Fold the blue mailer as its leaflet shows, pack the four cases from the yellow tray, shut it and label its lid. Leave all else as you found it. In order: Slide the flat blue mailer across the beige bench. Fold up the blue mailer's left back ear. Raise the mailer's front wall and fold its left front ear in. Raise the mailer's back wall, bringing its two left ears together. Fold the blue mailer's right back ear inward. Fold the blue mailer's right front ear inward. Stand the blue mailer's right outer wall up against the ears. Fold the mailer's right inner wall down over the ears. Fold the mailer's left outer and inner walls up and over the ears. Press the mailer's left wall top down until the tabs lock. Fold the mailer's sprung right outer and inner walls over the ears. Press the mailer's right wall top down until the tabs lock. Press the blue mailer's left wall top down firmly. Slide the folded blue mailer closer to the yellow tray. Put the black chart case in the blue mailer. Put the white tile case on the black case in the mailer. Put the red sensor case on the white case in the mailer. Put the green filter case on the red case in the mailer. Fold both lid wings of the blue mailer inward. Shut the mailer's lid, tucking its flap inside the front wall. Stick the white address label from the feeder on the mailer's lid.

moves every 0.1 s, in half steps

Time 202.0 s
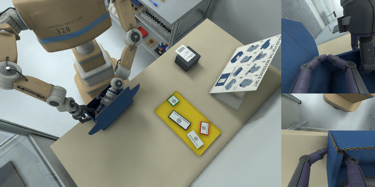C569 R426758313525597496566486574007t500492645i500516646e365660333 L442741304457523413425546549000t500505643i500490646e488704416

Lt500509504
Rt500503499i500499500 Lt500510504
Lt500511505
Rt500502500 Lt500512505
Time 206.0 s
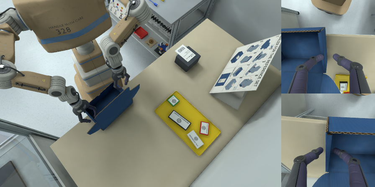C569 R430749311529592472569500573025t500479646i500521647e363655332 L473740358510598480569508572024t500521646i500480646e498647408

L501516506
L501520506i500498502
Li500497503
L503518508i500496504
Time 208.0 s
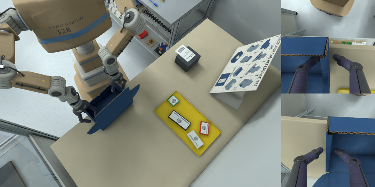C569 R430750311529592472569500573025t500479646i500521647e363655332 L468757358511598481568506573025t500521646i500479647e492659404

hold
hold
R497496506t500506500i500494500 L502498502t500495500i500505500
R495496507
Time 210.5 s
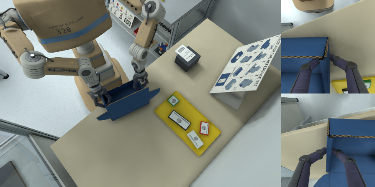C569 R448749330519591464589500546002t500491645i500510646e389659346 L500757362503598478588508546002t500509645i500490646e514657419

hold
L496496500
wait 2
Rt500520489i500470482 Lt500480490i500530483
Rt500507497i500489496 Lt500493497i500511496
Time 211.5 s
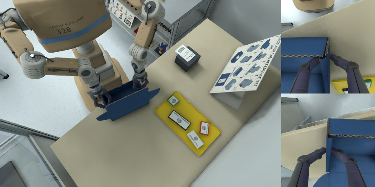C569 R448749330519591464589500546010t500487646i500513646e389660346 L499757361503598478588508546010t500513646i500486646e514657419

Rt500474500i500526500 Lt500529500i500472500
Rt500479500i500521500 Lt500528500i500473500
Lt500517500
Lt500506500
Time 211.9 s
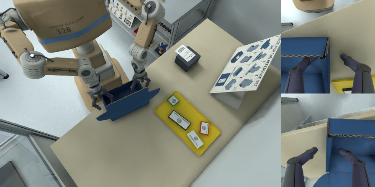C569 R448749330519591464589500546056t500463646i500535647e389660346 L499757361503598478588508546064t500542646i500461647e514657419

R496496502
hold
hold
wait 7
R498488500 L498488502
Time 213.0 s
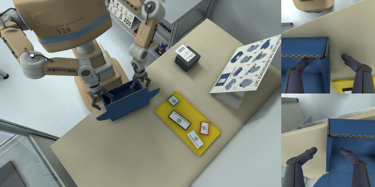C569 R448749330519591464589500546060t500461646i500538647e388659346 L500757361503598478588508546072t500544646i500456647e514657419

R498444502 L498442502
R496394504502498500500 L500396502500504498500
R486374514508492497500e461416487 L511388505503522492500
R479378526517484494500 L527412509508544487500
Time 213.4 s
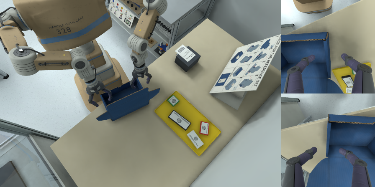C569 R447731331521592467587497549060t500461646i500538647e384647344 L501740362504598479592505539072t500544646i500456647e515646422

R474376529521478492500e431416486 L543448509512568481500
R474380531523476493500e430422494 L555482513517584478500e494490499
R474376535525474493500e430436496 L561492513517592476500e500504498
R474378535525474493500e438450499 L559494513515590476500e502508498
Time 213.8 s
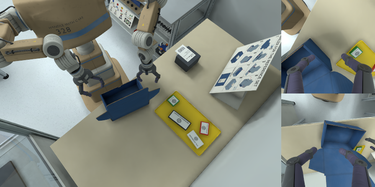C569 R442704338531594487577483562060t500461646i500538647e368630342 L513734364508599486597489480072t500544646i500456647e515641424

R474378535525476493500e447456506 L560490507513592473500e502510498
R474376535525474493500e454456515 L560486503515594474500e500508498
R474376535525474493500e461448526 L559480499515594474500e498508496
R474378535525474491500e472450531 L557476495515592474500e499502494
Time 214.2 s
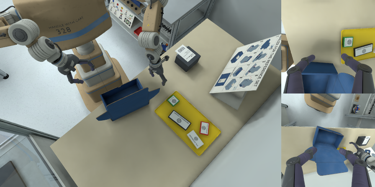C569 R437678346537592509563468570060t500461646i500538647e356619345 L526731365517598487558479421072t500544646i500456647e516642424

R474378535525474491500e484454534 L558472489515592474500e496500496
R478388534523476493500e495454542 L556468484513592473500e496500496
R485428522515486496500e502468530 L558466483515594474500e498498500
R495474509506494499500e507490513 L558466483515592476500e502502500
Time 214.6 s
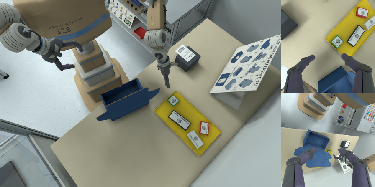C569 R433656353539588528550454574060t500461646i500538647e353610352 L540725362525595483490486402072t500544646i500456647e516641425

R498496502 L559464481513594475500e506506503
L554468482513586475500e505508505
L531478492508554483500e500504498
L508490499e498506496
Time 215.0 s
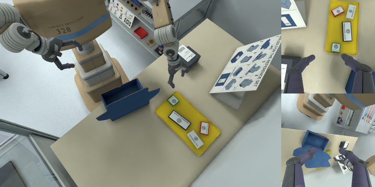C569 R433656353539587530549453574060t500461646i500538647e353610352 L551719358528593477438499422072t500544646i500456647e517641426

hold
hold
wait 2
R498500504 L496498504
hold
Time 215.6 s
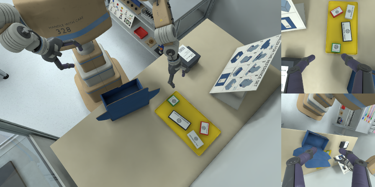C569 R433656353539587530549453574060t500461646i500538647e353610352 L551719358529593476435500424072t500544646i500456647e517642426

hold
hold
B502499500
B506497501
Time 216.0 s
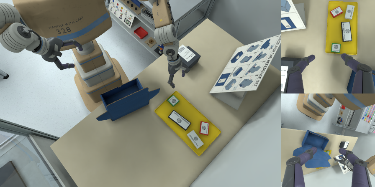C569 R433656352539587529549453574060t500461646i500538647e353610352 L551719357529593476435500424072t500544646i500456647e517642426

R496500500 B513494502
B520490502
B526487503
L496498500 B531485503
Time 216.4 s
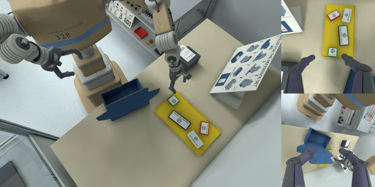C569 R434657343538587530549453574060t500461646i500538647e354610342 L552719349529593476436500423072t500544646i500456647e518642417

B536482504
B539481504
B539481504
B539481504
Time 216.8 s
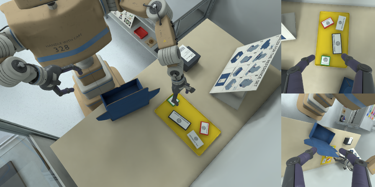C569 R437657325538587530548453574060t500461646i500538647e357610323 L555719332529593476437500423072t500544646i500456647e519642400

B537482504
B534483504
B529486504
B524488503
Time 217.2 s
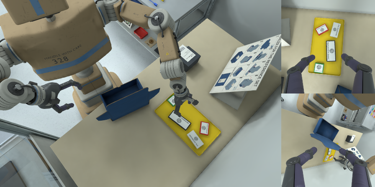C569 R439656308538587531547453575060t500461646i500538647e359610306 L557719317529593477438500422072t500544646i500456647e521642386

B519491502
B512495501
hold
hold
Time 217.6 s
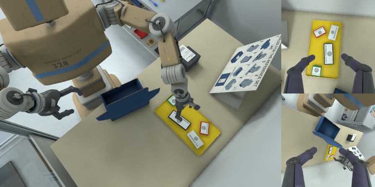C569 R440656303538587531547453575060t500461646i500538647e360610300 L558719312529593477438500422072t500544646i500456647e522641380

hold
hold
hold
hold
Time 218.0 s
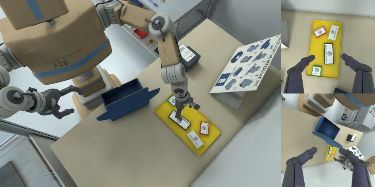C569 R440656303538587531547453575060t500461646i500538647e360610300 L558719313529593477438500422072t500544646i500456647e522642380

hold
hold
L496538504t500501500i500499500
L496578502
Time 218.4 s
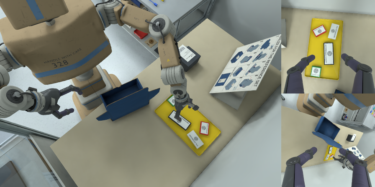C569 R440656304538587531547453575060t500461646i500538647e360610300 L558726313529593477438500422072t500545646i500456647e522644380

L498592502
L498590502
L498594504
L496590504498502500500
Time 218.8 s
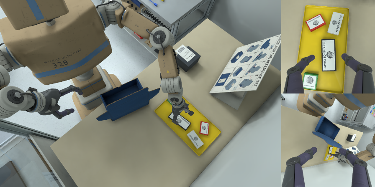C569 R440656304538587531547453575060t500461646i500538647e360610300 L558747313529593477438500422073t500545646i500455647e523656377

L496572504
L498552502
L496536502
L496520502
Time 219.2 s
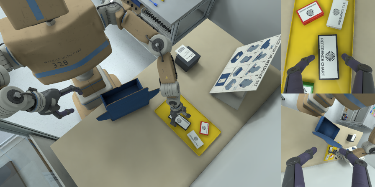C569 R440656304538587531547453575060t500461646i500538647e360610300 L557758313529593477437500422073t500545646i500455647e522665376

L498508504
hold
hold
Lt500494500i500506500
Lt500488500i500512500
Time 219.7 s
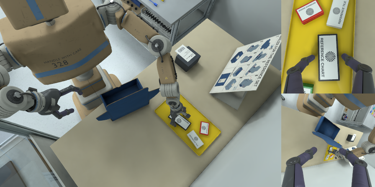C569 R440656304538587531547453575060t500461646i500538647e360610300 L558759313529593476437500422072t500544646i500456646e522666375

L498498502500500500500t500488500i500512500
Lt500489500i500512500
Lt500499500i500501500
Lt500494499i500509499
Lt500488497i500519496
Lt500483496i500526494
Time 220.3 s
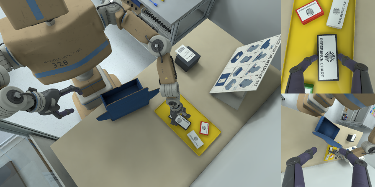C569 R440656304538587531547453575060t500461646i500538647e360610300 L558759313529593476437500422053t500534646i500464646e522666375

hold
Lt500482496i500526494
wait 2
L496486504
L496468504
L497426506
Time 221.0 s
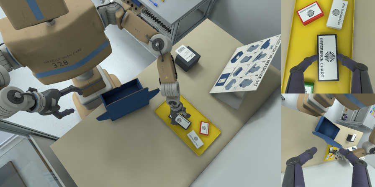C569 R440656303537587531547453575060t500461646i500538647e360610300 L557756313529593476437500422052t500533646i500465646e522664376

L492392515500496504500
L474400547502488516500
L458432584504478531500
L450458603506474537500
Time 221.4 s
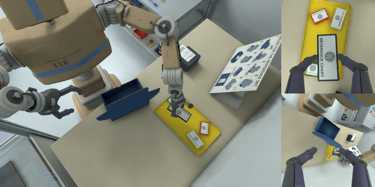C569 R440656304538587531547453575060t500461646i500538647e360610300 L552737322520596479445494417052t500533646i500465646e529650388

L446474613507472541500
L444482616507470543500
L442484614507470543500
L442482616507470543500
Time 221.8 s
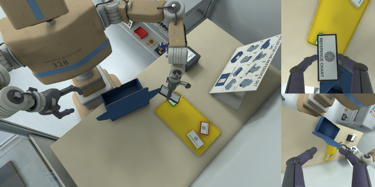C569 R440656304538587531547453575060t500461646i500538647e360610300 L540733347495599484468483407052t500533646i500464646e537650410

L440482612507470543500
L430486600508468537500
L414488580511464525500
L396496528516462502500
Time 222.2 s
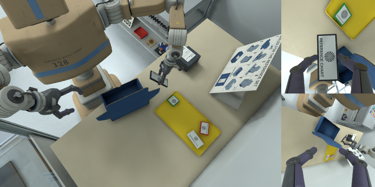C569 R440656304537587531547453575060t500461646i500538647e360610300 L525731368475595484497482402052t500533646i500464646e538654432

L384502472521462478500e499470405
L386506442520466466500e478442326
L389506433521468462500e443436286
L397506435521470462500e399456281
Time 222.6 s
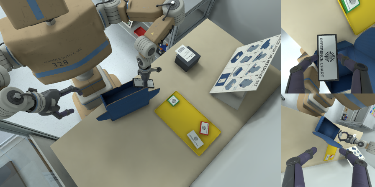C569 R440657303537587531547453575060t500461646i500538647e360610300 L502733358500600495521495402052t500533646i500464646e533644399

L397508435519470462500e357472296
L393508435519470462500e319474326
L397508437518472464500e296486367
L417506450513478471500e331504416
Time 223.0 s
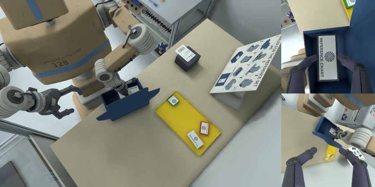C569 R440656304537587531547454575060t500461646i500538647e360610300 L480735343528595515543501410052t500533646i500464646e495639360

L462502479504492486500
hold
hold
hold
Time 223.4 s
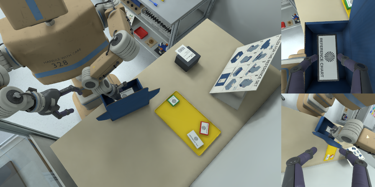C569 R440656304538587531547453575060t500461646i500538647e360610300 L476735341534592518546500411052t500533646i500464646e485640356

hold
hold
L500496500
hold
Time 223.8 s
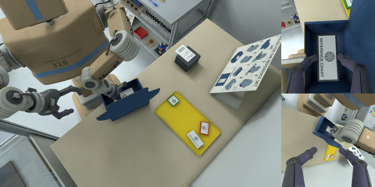C569 R440656303538587531547453575060t500461646i500538647e360610300 L475735340533593517546500411052t500533646i500464646e485640356

hold
hold
L500536504e485518490
L500576504e480544482
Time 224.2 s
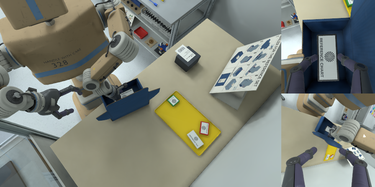C569 R440656303538587531547453575060t500461646i500538647e360610300 L476741340534593518546500411052t500533646i500464646e484641355

L498590504e486566480
L498584504e492574485
L500560504
L500534504
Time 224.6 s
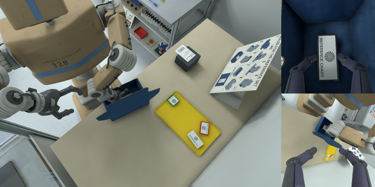C569 R440656303538587531547453575060t500461646i500538647e360610300 L475757340533593518546501411052t500533646i500464646e482654352

L498512504
L500502504
hold
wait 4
L502496502
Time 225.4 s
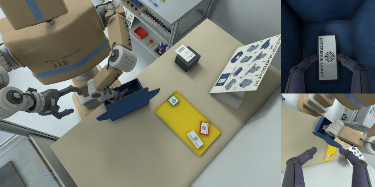C569 R440656303538587531547453575060t500461646i500538647e360610300 L475758341533593517546500411052t500533646i500464646e482656352

hold
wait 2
Lt500491498i500514498
Lt500499500i500501500
Lt500502500i500498500
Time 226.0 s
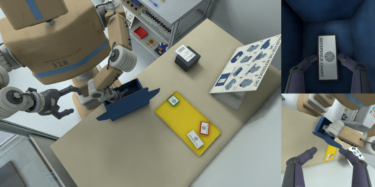C569 R440656303538587531547453575060t500461646i500538647e360610300 L475758341533593517546500411054t500534646i500463647e482656352

Lt500504500i500497500
hold
hold
Lt500502500i500501500
Li500501500
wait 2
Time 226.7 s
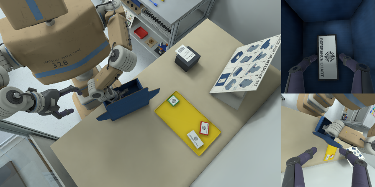C569 R440656303538587531547453575060t500461646i500538647e360610300 L475758341533593517546500411060t500539646i500462647e482656352

L500468502
L500416502
L511388509e519406524
L532392522500504498500e522400535
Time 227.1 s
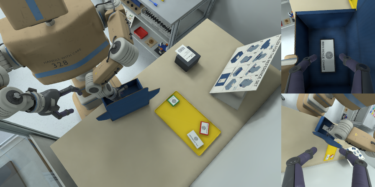C569 R440656303538587531547453575060t500461646i500538647e360610300 L476744341533593516545499411060t500539646i500462647e484644355

L560422537502510496500e542424539
L593464551502514496500e568458542
L610490561503516494500
L611496563503518494500
